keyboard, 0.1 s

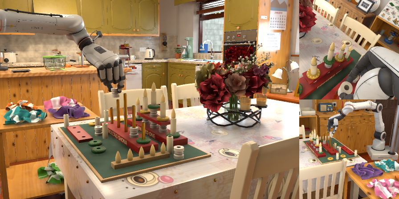R -144 157 1148, 15 96 22, 80 1 -61, 13, tips 22 42 176, 22 89 177, 9 63 89, -14 60 79, -31 59 72. Camera 1136, 0 18 98, 100 1 0

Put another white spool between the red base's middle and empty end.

> d3 f3 w3 x13
